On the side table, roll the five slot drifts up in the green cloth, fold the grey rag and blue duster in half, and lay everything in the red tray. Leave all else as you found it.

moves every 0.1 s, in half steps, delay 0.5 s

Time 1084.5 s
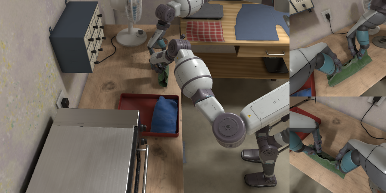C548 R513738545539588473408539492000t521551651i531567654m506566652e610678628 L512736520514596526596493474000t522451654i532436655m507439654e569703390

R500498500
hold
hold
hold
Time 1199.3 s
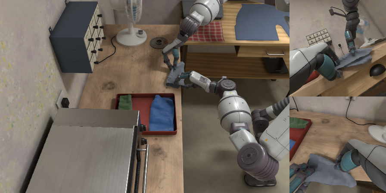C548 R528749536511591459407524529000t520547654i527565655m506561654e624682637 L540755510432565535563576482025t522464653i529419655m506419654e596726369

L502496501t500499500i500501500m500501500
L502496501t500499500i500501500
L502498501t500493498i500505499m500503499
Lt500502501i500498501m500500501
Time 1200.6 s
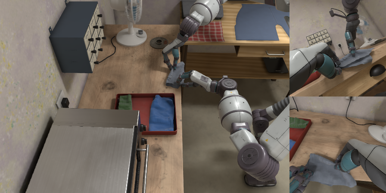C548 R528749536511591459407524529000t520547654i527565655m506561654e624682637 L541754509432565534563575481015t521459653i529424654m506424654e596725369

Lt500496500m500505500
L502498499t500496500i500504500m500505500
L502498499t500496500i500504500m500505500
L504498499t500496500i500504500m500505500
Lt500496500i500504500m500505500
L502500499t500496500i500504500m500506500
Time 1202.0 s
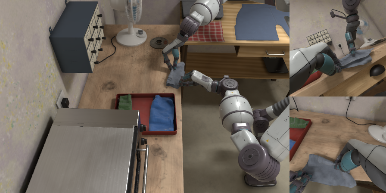C548 R528749536511591459407524529000t520547654i527565655m506561654e624682637 L542753509432565534563575481000t521452654i530433656m505438656e596725368

hold
R504500501 L502498501m501506497
R506500500t503517494i502491497m500500499 L502494501
R508502500t501496498i503510500m499514500 L504492499
R508502500t501480499i502522501m500527501 L504492499
Rt500475500i501526499m500523501
Rt500481500m500516500
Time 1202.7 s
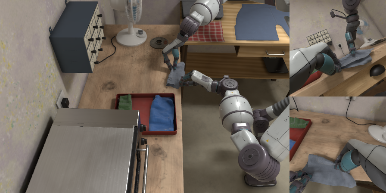C548 R528749536511591459407524529000t520547654i527565655m506561654e624682637 L542753509432565534563575481000t522451654i529433656m506440654e596725368

Ri500508499m500507500
Rt500499500m500504500
hold
hold
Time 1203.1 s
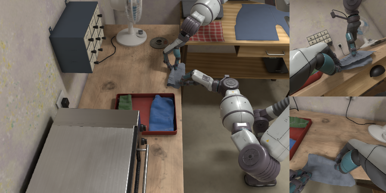C548 R529749536511591459407524529022t521537653i530579656m506580655e625682637 L543752509432565534563575481000t522451654i529433656m506440654e596725368

hold
R500498500
R502486501503498505500
R503468503507498512500e506484508
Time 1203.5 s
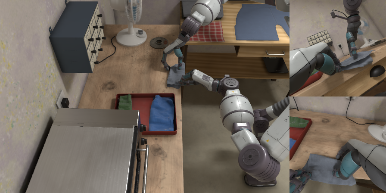C548 R529749536511591459407524529046t521525653i530592655m506591655e625682637 L543751509432565534563575481000t522451654i529433656m506440654e596725368

R507450504511496522500e515478514
R511442505514494526500e521480516
R516452509513492528500
R524470511513490528500
R530488512511488530500
R534498513509488529500
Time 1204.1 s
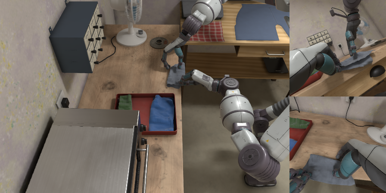C548 R529745537506592462406517529046t521525654i530592655m506591655e627680639 L543752509432565534563575481000t522451654i529433656m506440654e596725368

R538508512509486529500
R542512513509486529500
R542514513509486529500
R541516515509486529500
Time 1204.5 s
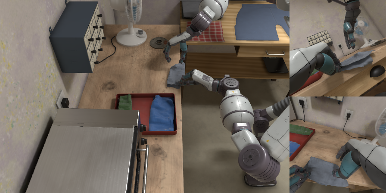C548 R533736539488595472403494523046t521525654i530592655m506591655e635678643 L543752509432565534563575481000t522451654i529433656m506440654e596725368

R538520514509486529500
R536526514509486529500
R531534515507488529500e545504508
R529540514504490530500
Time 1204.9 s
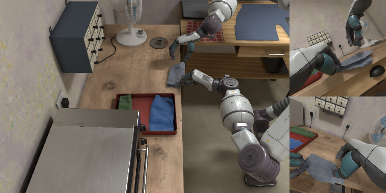C548 R540737542470592476405472513046t521525654i530592655m506591655e648679648 L543751509432565534563575481000t522451654i529433656m506440654e596725368

R523548515502492532500
R520556512502492532500
R514552508503494528500
R511544507502494523500
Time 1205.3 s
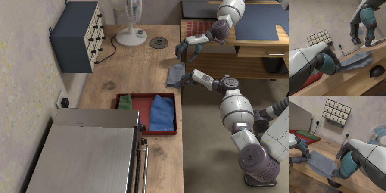C548 R547741545452585479413452501046t521525654i530592655m506591655e660680650 L543751509432565534563575481000t522451654i529433656m506440654e596725368

R505532505501496519500
R505524505501496513500
R501512502500498506500
R500504500
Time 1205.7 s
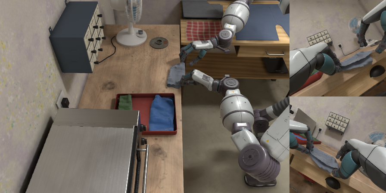C548 R551749547437575478424435495046t521525654i530592655m506591655e665684650 L543751509432565534563575481000t522451654i529433656m506440654e596725368

hold
hold
hold
hold
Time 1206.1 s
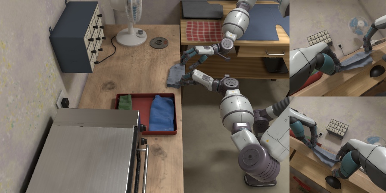C548 R552756549428565476435425492046t521525654i530592655m506591655e666689649 L543751509432565534563575481000t522451654i529433656m506440654e596725368

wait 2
R491494502
R483488502
R479486502
R479488502
R477492502e486498498
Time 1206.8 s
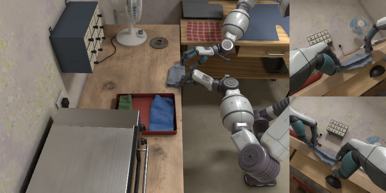C548 R552756549428565477435425492046t521525654i530592655m506591655e666690649 L543751509432565534563575481000t522451654i529433656m506440654e596725368

R477496502500502500500e484500498
R475496501
R477498502
R485498502
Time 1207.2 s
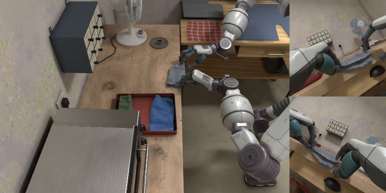C548 R548754549428565476435425492046t521525654i530592655m506591655e665689649 L543751509432565534563575481000t522451654i529433656m506440654e596725368

hold
hold
hold
hold
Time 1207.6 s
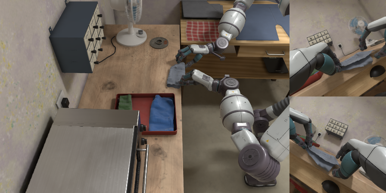C548 R543753550428565477435425492046t521525654i530592655m506591655e662690648 L543752509432565534563575481000t522451654i529433656m506440654e596725368

Rt500503500i500498500m500498500
R502500499t500507500i500494500m500495500
R504500499t500510500i500491500m500492500
R504500501t500511500i500490500m500490500
R504500501t500505500i500494500m500494500
Rt500504500i500494500m500494500
R504500501t500503499i500496499m500498499
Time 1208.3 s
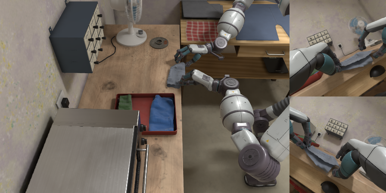C548 R542753550428565477435425492043t521526654i530590655m506590655e662690648 L543752509432565534563575481000t522451654i529433656m506440654e596725368

Rt501512497i500492498m500496499
R504500501500498500500t502519494i500488496m500494497
Rt502518494i500488496m500493498
R504500499t501511496
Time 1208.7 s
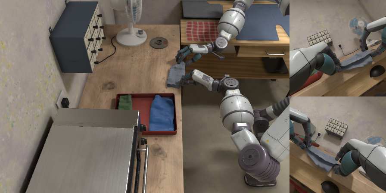C548 R543753550428565477435425492023t521537654i530580655m506580655e662690648 L543751509432565534563575481000t522451654i529433656m506440654e596725368

Rt500505499i500496499m500498500
Rt500502500i499497500m500500501
Rt500499501i499499500m500501501
Rt500497501i500499500m500501501
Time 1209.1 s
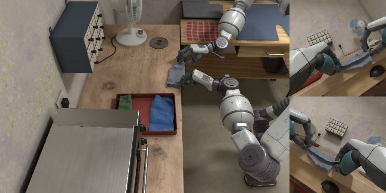C548 R544753550428565477435425492001t523551650i530569652m506574653e663689648 L543751509432565534563575481000t522451654i529433656m506440654e596725368

Rt500496502i500500501
Rt500496502i500501501m500501501
Rt499496502i500502501
hold
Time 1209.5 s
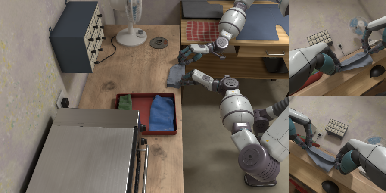C548 R544753550428565477435425492000t522551650i530570653m506571653e663689648 L543751509432565534563575481000t522451654i529433656m506440654e596725368

Ri501500500m500499500
Rt500502499i500499500
R500498500t501508498i500495499m500497500
Rt502515495i499491497m500495498
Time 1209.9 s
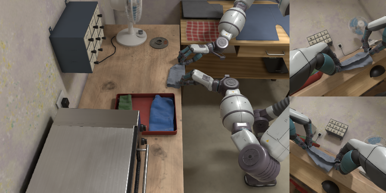C548 R544753550428565476435425492005t522546652i529570654m506573654e663689648 L543751509432565534563575481000t522451654i529433656m506440654e596725368

R500496500t502517494i499489496m500494498
R500496500t502515494i500489496m500495498
Ri500489496
Rt502514495
hold
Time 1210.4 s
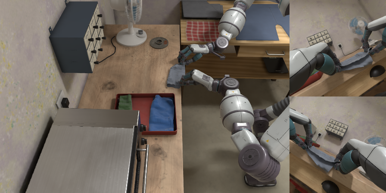C548 R544753550428565476435425492000t522550652i530568654m506570654e663689648 L543751509432565534563575481000t522451654i529433656m506440654e596725368

Rt502514495
Rt502514495i499488496m500498500
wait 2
Rt502516494i500487495m500498499
hold
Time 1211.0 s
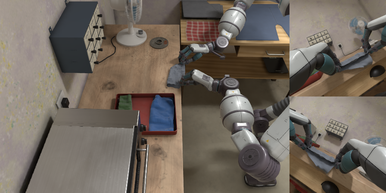C548 R544752550428565476435425492000t521552651i530568654m506565652e663689648 L543751509432565534563575481000t522451654i529433656m506440654e596725368

hold
R499492502501500498500 L498492499499502496500
R499482502502500494500 L498482499500502494500e486482496
R498470501503500490500 L496470499498500491500e482476497
R498462501501502488500 L496464499497500489500e480474499
R498452501502502484500 L494452500496500484500e473468499
R498446501503500480500 L492446500495500480500e466462501
R496438501503500480500 L494440500494500478500e464456503
R496438501504500478500 L494442500494500478500e464452505
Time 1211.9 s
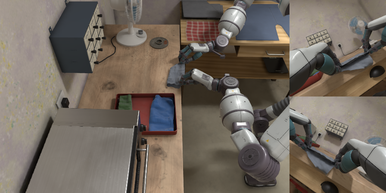C548 R544750550429566477433426491000t521553651i531568654m506565652e663687649 L542750509434567535564574480000t522451654i529433656m506440654e595724367

R494440500502500478500 L493440502494500478500e462450508
R494442500502500476500 L494442500494500478500e462450510
R494442500502502476500 L494440500492500477500e461448512
R494442500502502476500 L494442500492500477500e461448514
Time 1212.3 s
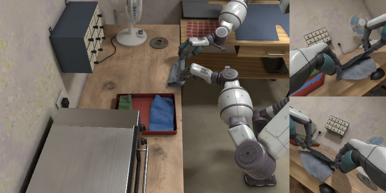C548 R544740550438576478424436490000t521553651i531568654m506565652e664678651 L541739509443576532573564478000t522451654i529433656m506440654e588715368

R494440500503500474500m501498499 L493440502492500475500e462446517
R496442499503500474500 L495442503492500475500e464446517
R496440499503500474500 L496438501492500475500e466444520
R500444500503500472500i498487495 L498444499493500473500e469450521
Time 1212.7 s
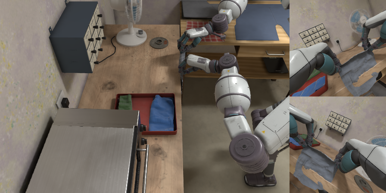C548 R544728550452585480415449489000t521553651i531568654m506565652e663670652 L541728508456585529583551475000t522451654i529434655m506440654e580704370

R500450500503500474500 L499450502492500475500e472454519
R500458500504500478500 L499458502493500479500e476460518
R500470500502500484500 L500468500496500484500
R500478500501500488500 L500478500497500489500
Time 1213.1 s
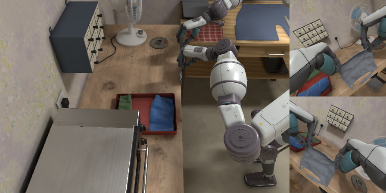C548 R543716550468593482407465489000t521553651i531568654m506565652e658664652 L540716509472593523590534472000t522451654i529434655m506440654e572693373

R500488500 L500488500
hold
R500500500
hold
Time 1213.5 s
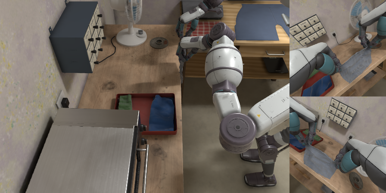C548 R544706550484597484402482488000t521553651i530568654m506565652e653661651 L541706509488597519594517471000t522451654i529434655m506440654e568685377

hold
hold
hold
hold
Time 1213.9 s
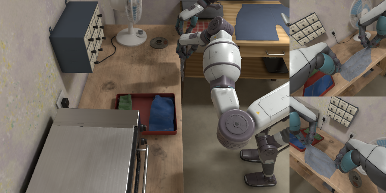C548 R544704550488598484402486488000t521553651i530568654m506565652e651660651 L541704509491598518595514471000t522451654i529434655m506440654e567684378

hold
hold
hold
hold
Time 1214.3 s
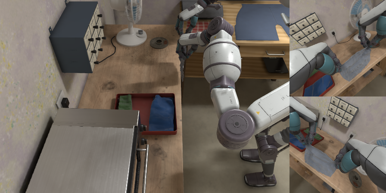C548 R544704550488598484402486488000t521553651i530568654m506565652e651660651 L541704509491598518595514471000t522451654i529434655m506440654e567684378

hold
hold
hold
hold
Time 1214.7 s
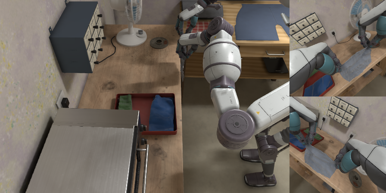C548 R544704550488598484402486488000t521553651i530568654m506565652e651660651 L541704509491598518595514471000t522451654i529434655m506440654e567684378

hold
hold
hold
hold
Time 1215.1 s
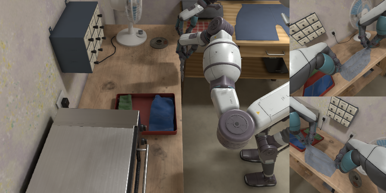C548 R544704550488598484402486488000t521553651i530568654m506565652e651660651 L541704509491598518595514471000t522451654i529434655m506440654e567684378

R504504499 L506502500
R511508499501500498500 L513504499499500498500
R519510499 L519506499499498496500
R523514498501500496500 L523510498499498496500
R526522497501500496500 L523522500
R524532496501500496500 L515532500497500497500
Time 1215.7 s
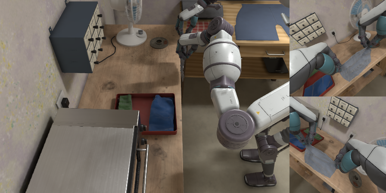C548 R544704550488598484402486488000t521553651i530568654m506565652e652660651 L541704509491598518595514471000t522451654i529434655m506440654e567684378

R513540499 L502538501e505512497
R499542502 L487538501e506512493
R483538502501500498500 L473530501501500498500e505510495
R472532503 L462518502e502504499
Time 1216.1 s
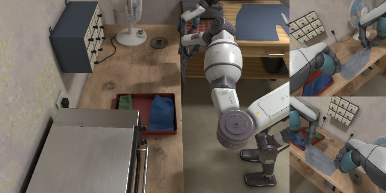C548 R549707549490598485402488488000t521553651i530568654m506565652e654661651 L545706508493598517595511471000t522451654i529434655m506440654e567686378

R460518502501500498500 L456506502499500498500
R455510504501500496500 L454504502499500496500
R453504504501500496500e463500490 L454506502499500496500
R453504504501500496500e465500491 L456508502
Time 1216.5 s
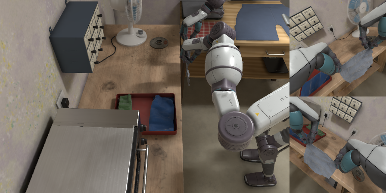C548 R550715549491598485401489488000t521553651i530568654m506565652e653663651 L545714509495599516595510471000t522451654i529434655m506440654e568689378

R453506504e466500489 L456508502499500498500
R455512504501500496500 L456510502499500496500
R455512504501500496500 L456512501
R457514505501500496500 L458518501501500496500
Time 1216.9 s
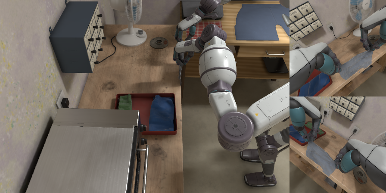C548 R542718550494599486401492487000t521553651i530568654m506565652e646664649 L536716509497599515596507471000t522451654i529434655m506440654e568688379

R458518503501502496500 L458520501499500496500
R460522504501502496500 L462522502e495500509
R466522503501500496500 L468520502499500498500
R472518503 L473516501
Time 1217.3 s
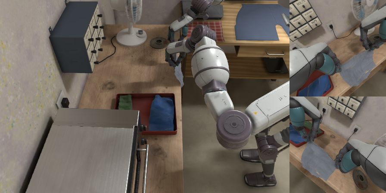C548 R532720551497599486401495487000t521553651i530568654m506565652e639665647 L527718510500599514596504471000t522451654i529434655m506440654e567688381

R481512503501500498500 L479512501
R487508503 L485510500500498500500
R493504502
L498500499500500500500
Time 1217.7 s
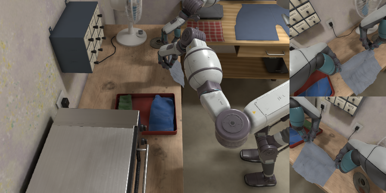C548 R524724551500599486401498488000t521553651i530568654m506565652e632667644 L519722511503599513596501471000t522451654i529434655m506440654e566689383

R500500500
L501500498
hold
hold
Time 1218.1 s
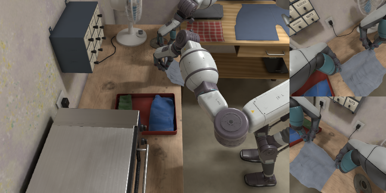C548 R520726552502599486401500488000t521553651i530568654m506565652e629668642 L514725511504599513596500472000t522451654i529434655m506440654e566690384

hold
R506498502 L504498499
R511496499 L511494499
R517494498499500502500 L519490499501500502500
R523492498 L525488499
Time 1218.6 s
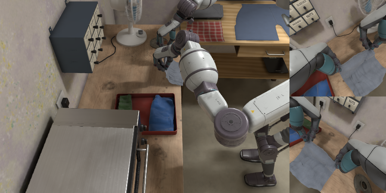C548 R520727552501599487401500488000t521553651i530568654m506565652e629668642 L514725511504599513596500471000t522451654i529434655m506440654e566690384

R530488498499500502500e522488512 L532488498
R535486495499500502500 L537484500499500502500
R536488495499500504500 L540484498501500504500e503492488
R538488496 L540486498
R538492496499498504500 L542492497501500502500
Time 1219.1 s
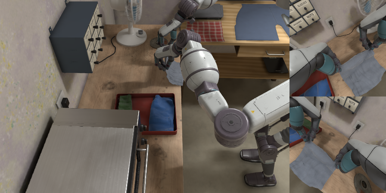C548 R522726551501599486401499488000t521553651i530568654m506565652e632668643 L517723511503599514596501471000t522451654i529434655m506440654e567690382

R540496496 L542498497499500502500
R540500498499500504500 L542500497499500504500
R534500497 L536500497501500504500
R513508499 L513508499
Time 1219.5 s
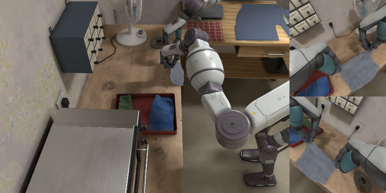C548 R529723551498599486401496488000t521553651i530568654m506565652e637666646 L525720510501599515596504472000t522451654i529434655m506440654e567689380

R487514501 L481514501499502498500
R470516502501500496500 L462518504498502493500e495494505
R462514502502500494500 L456514502e494492507
R462512502 L458512503499500496500e496498507
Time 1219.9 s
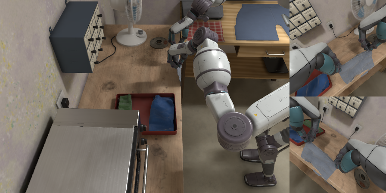C548 R537722550496599486401494488000t521553651i530568654m506565652e643665648 L533719510498599515596506472000t522451654i529434655m506440654e568690379

R464514503499500496500 L462514502e496502507
R466514503 L464516503501498498500e496502507
R466518503501500496500 L464520503499500496500
R470516502 L468518502
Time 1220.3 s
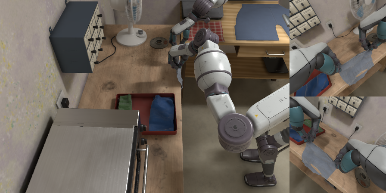C548 R536724550496599486401494488000t521553651i530568654m506565652e642666648 L531722510499599515596505471000t522451654i529434655m506440654e568691379

R474516503501500498500e480498490 L473516501501500498500
R483510502501500498500 L481512501
R487504501 L487506501
R494504500 L494504500500500500500
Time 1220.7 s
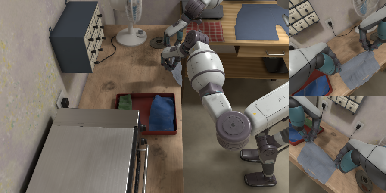C548 R528728551500599485401498487000t521553651i530568654m506565652e634668644 L522725511502599514596502471000t522451654i529434655m506440654e567691382

hold
hold
hold
R498502501 L496502499
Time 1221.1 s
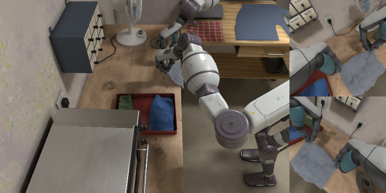C548 R523731551502599486401500487000t521553651i530568654m506565652e631668643 L517728511504599514596500471000t522451654i529434655m506440654e567692383

R491504502501500498500 L492506500
R485506502 L485510502499500498500
R481508501501500496500 L479512502
R477514502501500496500 L475514501499498496500
R474516503502500494500 L473516501498498493500
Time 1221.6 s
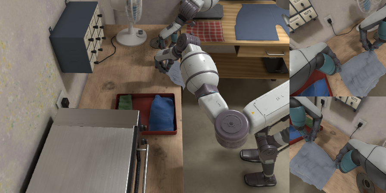C548 R522731551502599486401500487000t521553651i530568654m506565652e630669643 L516729511504599514596500471000t522451654i529434655m506440654e567692383

R474518503502500494500 L470520502498500493500
R475518501502500492500 L472522503498500493500
R479520502502500492500 L477522500498500493500
R481516501502500494500 L481516501499500496500e495496511
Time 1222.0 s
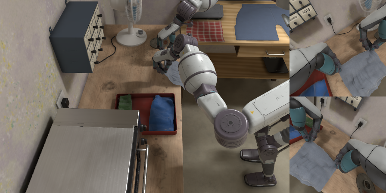C548 R519732551504599486401502487000t521553651i530568654m506565652e627669641 L513731512506599513596498471000t522451654i529434655m506440654e566692385

R487512501 L487512501499500498500
R491506502501502498500 L489508501499500498500
hold
hold
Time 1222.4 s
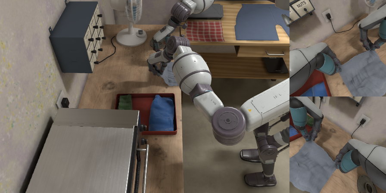C548 R514736552509599487401508487000t521553651i530568654m506565652e621671638 L507735512511599511596492472000t522451654i529434655m506440654e565693389

R500500500
hold
hold
R504500499499500502500 L504500499501500502500
